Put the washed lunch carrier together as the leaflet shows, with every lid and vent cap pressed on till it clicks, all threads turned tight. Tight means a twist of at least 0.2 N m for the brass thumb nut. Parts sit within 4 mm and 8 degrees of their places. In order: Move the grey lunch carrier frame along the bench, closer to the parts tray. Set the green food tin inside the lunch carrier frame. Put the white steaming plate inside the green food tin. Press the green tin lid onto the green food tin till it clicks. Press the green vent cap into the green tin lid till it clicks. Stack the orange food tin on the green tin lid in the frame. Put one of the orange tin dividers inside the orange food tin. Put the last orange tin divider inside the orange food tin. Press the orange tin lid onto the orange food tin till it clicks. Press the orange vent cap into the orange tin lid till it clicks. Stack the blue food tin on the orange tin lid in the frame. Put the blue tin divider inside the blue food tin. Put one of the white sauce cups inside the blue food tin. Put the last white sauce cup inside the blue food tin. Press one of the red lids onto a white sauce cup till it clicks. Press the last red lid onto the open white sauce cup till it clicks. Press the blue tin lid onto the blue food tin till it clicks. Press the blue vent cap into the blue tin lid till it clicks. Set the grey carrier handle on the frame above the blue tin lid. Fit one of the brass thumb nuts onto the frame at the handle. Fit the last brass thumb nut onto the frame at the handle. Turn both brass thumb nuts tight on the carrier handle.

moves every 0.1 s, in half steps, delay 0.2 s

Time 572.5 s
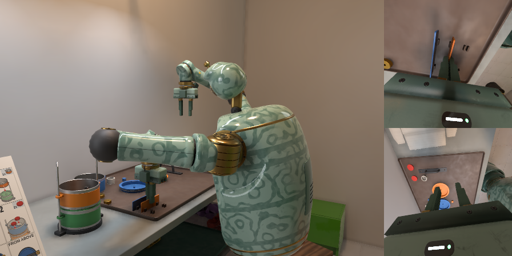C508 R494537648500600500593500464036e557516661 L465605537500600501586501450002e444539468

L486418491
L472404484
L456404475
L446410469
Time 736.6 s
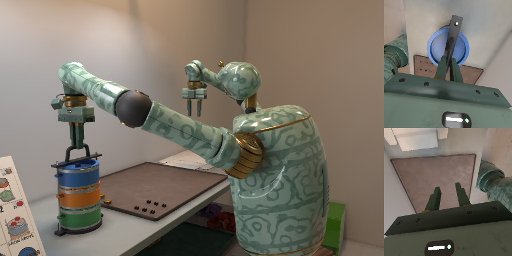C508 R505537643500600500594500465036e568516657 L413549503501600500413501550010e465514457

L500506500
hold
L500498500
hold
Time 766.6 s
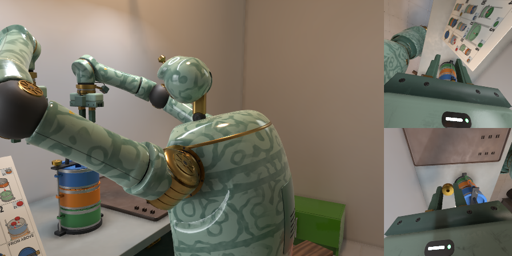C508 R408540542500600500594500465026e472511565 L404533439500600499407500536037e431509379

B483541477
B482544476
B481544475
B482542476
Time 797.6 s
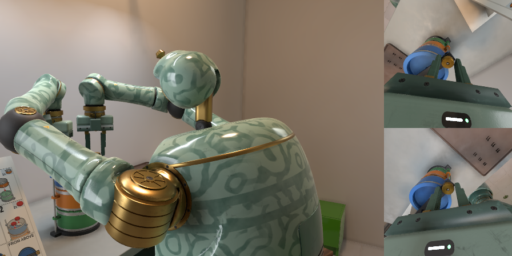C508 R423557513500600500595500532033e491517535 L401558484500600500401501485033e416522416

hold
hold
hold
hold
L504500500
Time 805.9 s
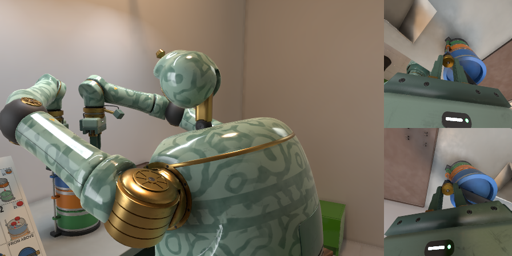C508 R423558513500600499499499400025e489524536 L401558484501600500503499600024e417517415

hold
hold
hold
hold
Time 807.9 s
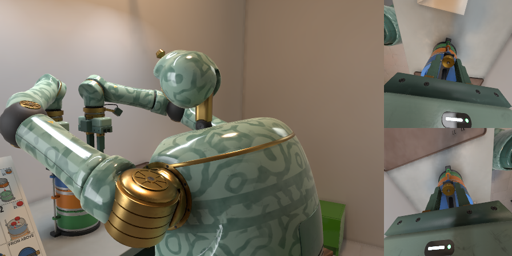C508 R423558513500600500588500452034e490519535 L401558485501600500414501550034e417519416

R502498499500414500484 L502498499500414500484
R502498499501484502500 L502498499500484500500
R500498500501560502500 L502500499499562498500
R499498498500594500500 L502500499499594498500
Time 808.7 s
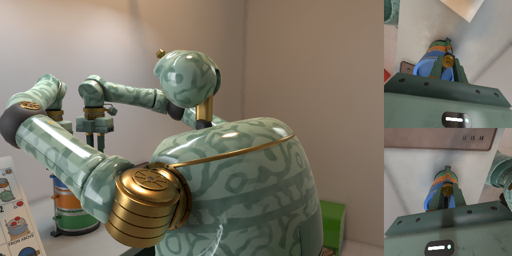C508 R423558514500600500593500464024e490519535 L401558485501600500408501539025e417519416

R501498497500600500500 L499500498500600500500
R501498497501600502500 L500500500500600500500
R499498498501586502510 L500498500500586500510
R500498500500516500500 L500498500500516500509
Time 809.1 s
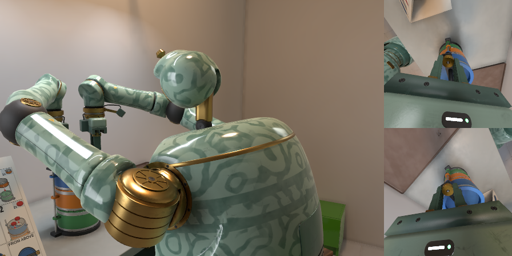C508 R423558513500600500541500409024e489522536 L401558484501600500461500592025e417517415

R499498498500440500500 L502500499500440500500
R502498499501406502500 L502500499500406500500
R502498499501400502500 L502498499500400500500e496512501
R502498499500400500500 L502498499500400500500
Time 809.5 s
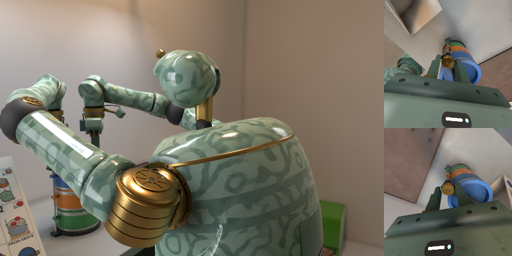C508 R423558513500600499529499404034e489522536 L401558485501600500473500596034e417517415

R500498500500398500500 L499498498500398500500
R500498500500400500500 L499498498500400500500
R502500499500400500500 L502498499498398501500
R502498499500400500500 L502498499498400501500
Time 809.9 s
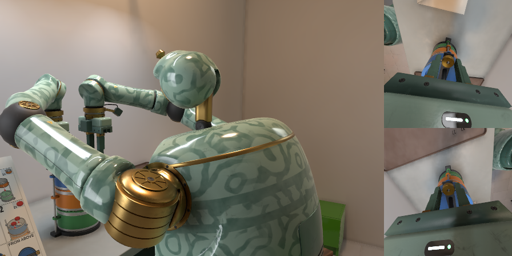C508 R423558513500600500587500451034e490519536 L401558485501600501414501551034e416519415

R502498499500414500484 L502500499501414502484
R500498500500486500500 L502500499500486500500
R502498499500560500500 L502500499500562500500
R501498497501594502500 L503498501500594500500
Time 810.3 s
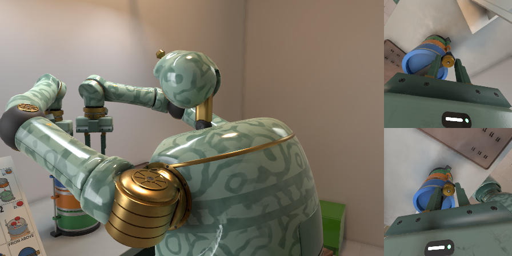C508 R423558513500600500598500522032e491517535 L401558485501600500402501480028e416521416

R499498498501602502500 L502498499500600500500
R499498498500604500500 L502498499500602500500
R499498498500602500492e494518502 L502498499499602498490
R501498497500602500500e496514501 L502498499499602498500e500498500
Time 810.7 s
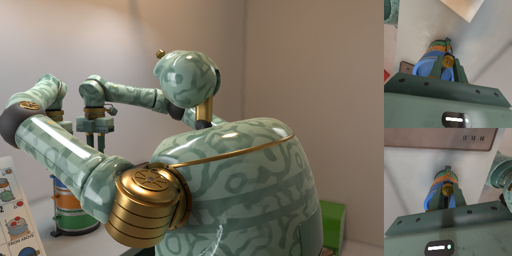C508 R423558513500600500594500465024e491518535 L401558484500600500408500538026e417519415

R502498499500600500500 L502498499499600498500
R502498499500600500500 L502498499499600498500
R502498499500588500510 L502498499499586498510
R501498497500514500500 L502498499500514500508
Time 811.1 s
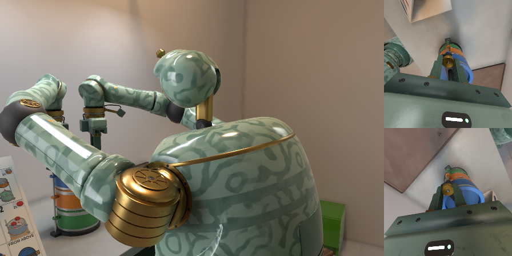C508 R423558513500600500542500409024e490521536 L401558484500600500460500592026e417518415

R500498500500440500500 L502498499500440500500
R500498500500406500500 L501500497500404500500
R502498499500400500500e502494499 L502500499500400500500
R502498499500400500500 L502498499500400500500
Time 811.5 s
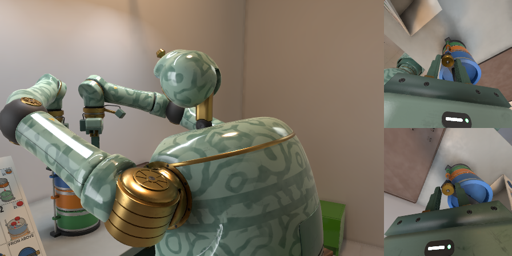C508 R423558513500600500529500404034e490521536 L401558485500600501473500596034e417517415

R502500499500400500500 L502498499500400500500
R502498499500400500500 L502498499500400500500
R502498499500400500500 L502500499500400500500
R500498500500400500500 L502500499500400500500
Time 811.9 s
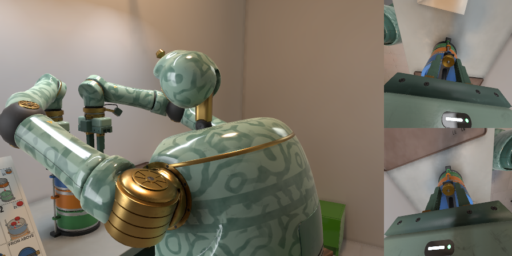C508 R423558513500600500588500452034e490519536 L401558485501600500414500550034e416519415

R500498500500416500484 L499500498500416500484
R501498497500486500500 L499498498500486500500
R502500499500560500500 L502498499500560500500
R501500497501594502500 L503498501500594500500
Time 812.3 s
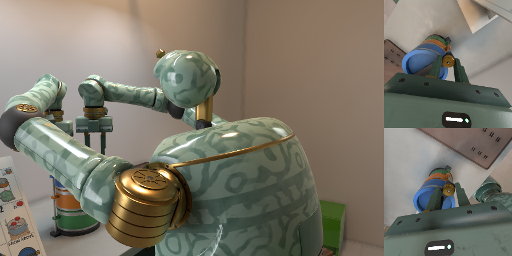C508 R423558513500600500598500521032e491517535 L401558484501600500402501481026e416521415

R499498498501602502500 L502498499500602500500
R499498498500602500492 L502498499500602500500
R499498498500602500500 L502498499500602500500
R499498498501600502500 L502498499500600500500
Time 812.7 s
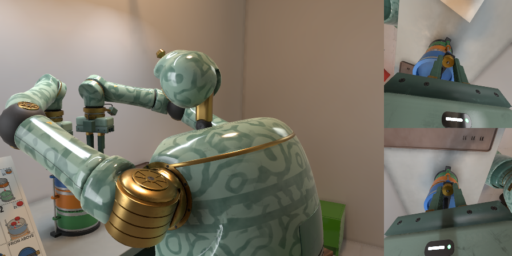C508 R423558513500600500594500465024e491518535 L401558484500600500408500538026e416519415

R500498500501602502500 L500498500500600500500
R500498500501602502500 L500498500500600500500
R500498500501588502510 L501498502500586500510
R500498500501516502500 L503498501500516500508
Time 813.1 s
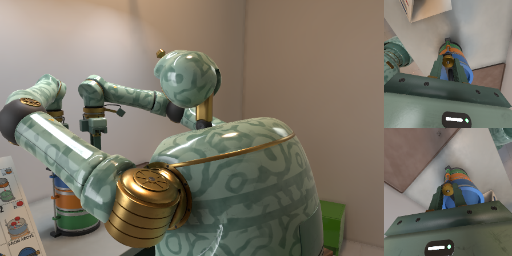C508 R423558513500600500542500409024e490521536 L401558484501600501460500592026e417517414

R500498500501440502500 L502498499498440501500e497508503
R502498499500406500500 L501498497500406500500
R502500499500398500500 L502498499500398500500
R499498498500398500500 L500498500500398500500
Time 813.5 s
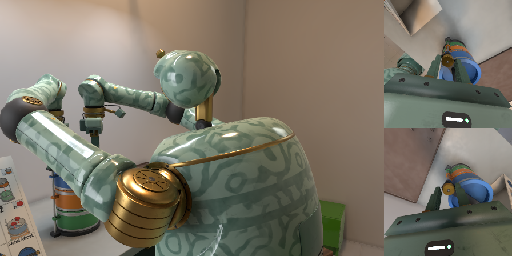C508 R423558514500600500529500404034e490521536 L401558485500600500474500596034e417517415

R502498499500400500500 L502500499500400500500
R502500499500402500500 L501500497500402500500
R502498499500400500500 L502500499500400500500
R502498499500400500500 L502498499500400500500
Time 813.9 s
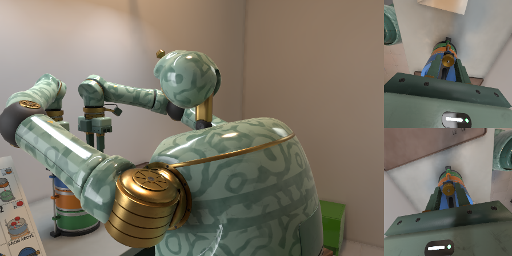C508 R423558513500600500588500452034e490518535 L401558485501600500414500551034e417519415

R500498500500406500500 L502498499500406500500
R502498499500442500500 L500498500500442500500
L500500500498480501500
hold
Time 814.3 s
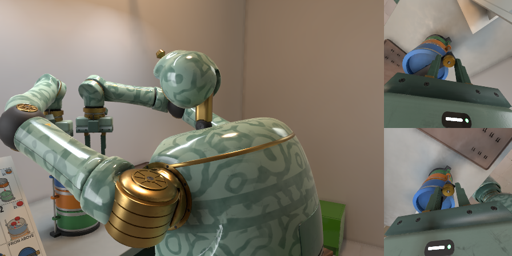C508 R423558513500600500597500524034e491516534 L401558485501600501402501479034e416521415

R500498500500500500500 L502498499
hold
hold
R502500499501544502484e498514507 L502498499502542499484
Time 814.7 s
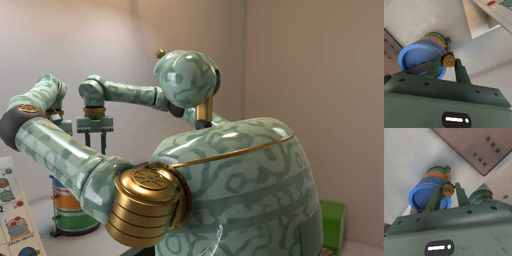C508 R423558514500600500595500532034e491516534 L401558485501600500405501470034e416521416

R502500499501586502500 L502498499502586499500
R502498499500598500500 L502500499500600500500
R499498498500600500500 L503498501500602500500
R499498498500602500500 L502498499500602500500
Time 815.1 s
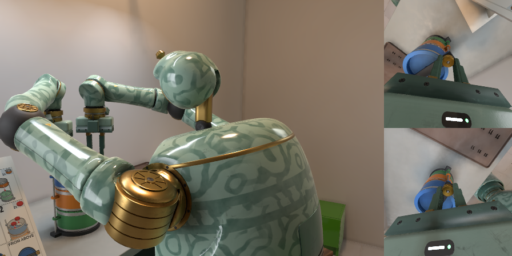C508 R423558513500600500600500501024e491518535 L401558484501600500400501501026e416520415

R499498498500602500492 L502498499500600500500
R499498498501600502500 L500498500500600500500
R499498498501596502500 L501498502500596500500
R500498500501574502500 L503498501500574500500
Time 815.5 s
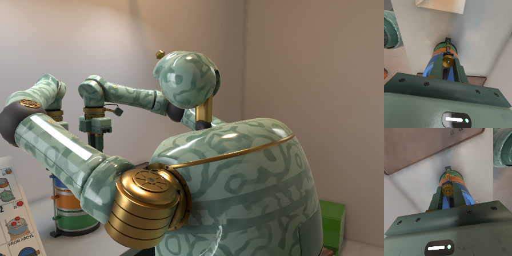C508 R423558513500600500573500431024e490520536 L401558484501600500429500570026e417518415

R498498501501548502500 L503498501500548500500
R498498501501536502500 L503498501500536500500
R498498501501532502500 L503498501500534500500
R498498501501532502500 L503500501500534500500
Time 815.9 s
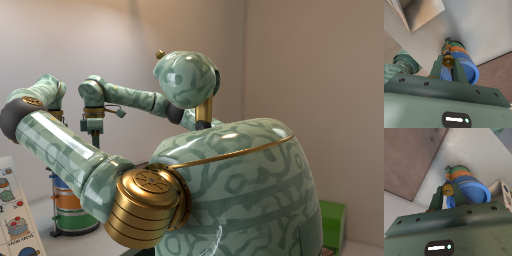C508 R423558513501600500525499403024e489522536 L401558484501600500477500597026e418517415

R498498501501524502510 L503500501500524500510
R498498501501476502500 L503500501500476500508
R500498500501426502500 L500498500500426500500
R501498497501404502500e504494500 L499498498501404502500e494512500
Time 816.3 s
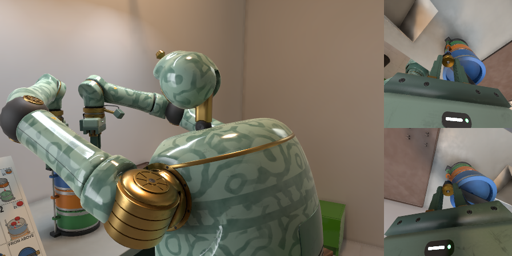C508 R423558513501600499503499400034e489523536 L401558484501600500500500600036e418516415

R501498497500400500500 L502498499501398502500
R502498499500400500500 L502500499500398500500
R502498499500400500500 L502500499500400500500
R502498499500400500500 L502498499500400500500
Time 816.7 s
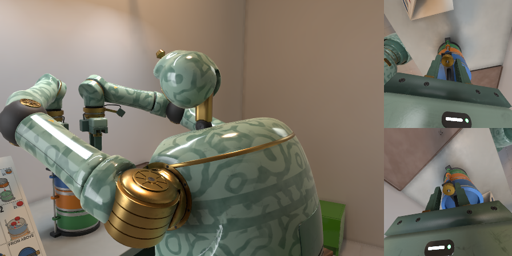C508 R423558513500600500563500422034e490521536 L401558485500600501439500579034e417518415

R502498499500400500500 L501498497500400500500
R500498500500398500500 L502498499500400500500
R500498500500414500484 L500500500500414500484
R502500499500486500500 L502500499500486500500
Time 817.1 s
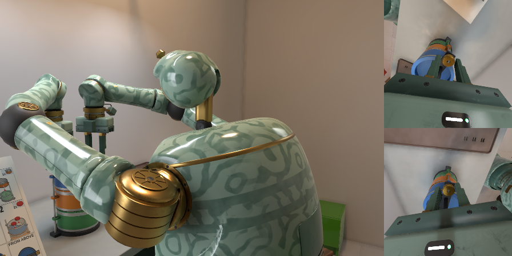C508 R423558513500600500599500488034e491518535 L401558484501600500401501514034e416520415

R502500499500560500500 L502500499500560500500
R499500498501596502500 L502498499500596500500
R499500498501602502500 L502498499500602500500
R499500498500602500500 L502498499500602500500
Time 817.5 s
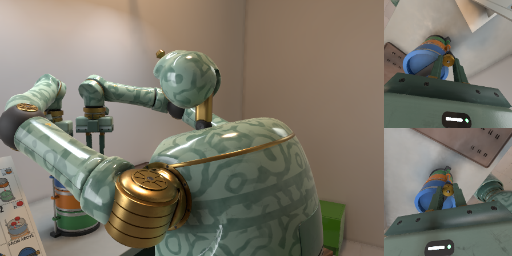C508 R423558514500600500600500502025e491517535 L401558484501600500400501500025e416520415

R499500498500602500490 L500498500500602500490
R499500498501602502500 L500498500500602500500
R500500500501596502500 L500498500500596500500
R499500503501574502500 L500498500500572500500
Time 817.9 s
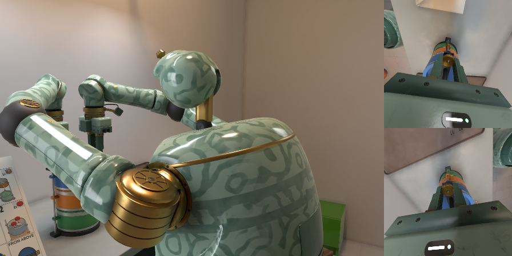C508 R423558513500600500573500432025e490520535 L401558484501600500429500570025e417518415

R499500503501550502500 L503498501500548500500
R499500503501538502500 L503500501500536500500
R499500503501534502500 L503500501500534500500
R499500503501534502500 L501500502500534500500
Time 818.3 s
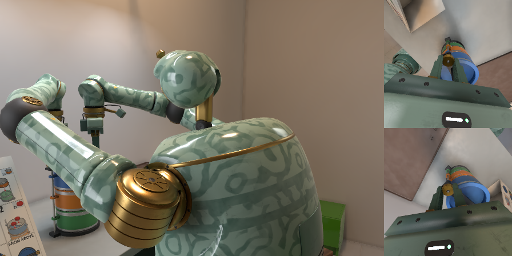C508 R423558513500600499526499403024e490521536 L401558484501600500476500597025e417517415

R499498503501530502510 L501500502500530500510
R499498503501506502500 L503500501500506500509
R499500503501482502500 L503500501500482500500
R500498500503470501500 L502498499500470500500
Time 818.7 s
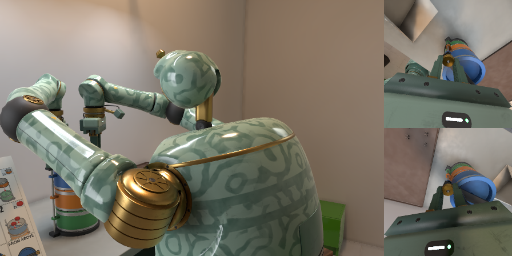C508 R424558513500600499504499400024e489522536 L401558484501600500498500600025e418516415

R501498497502466499500 L501498497500466500500
R502498499500466500500 L499498498500466500500
R500500500500462500500 L500500500500462500500e494510500
R502498499500438500500 L503500501500438500500
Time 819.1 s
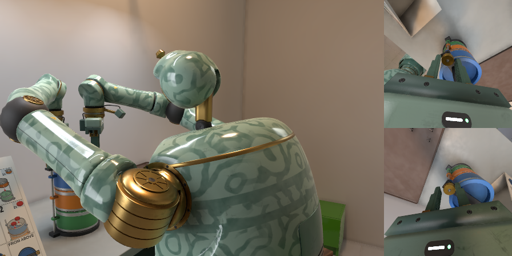C508 R423558513500600500521500402034e489521536 L401558484501600500482500598034e418516415

R502498499500412500500 L502500499500412500500
R502498499500402500500 L502496499501402502500
R502498499500402500500 L501498497501402502500
R502500499500402500500 L501500497500400500500
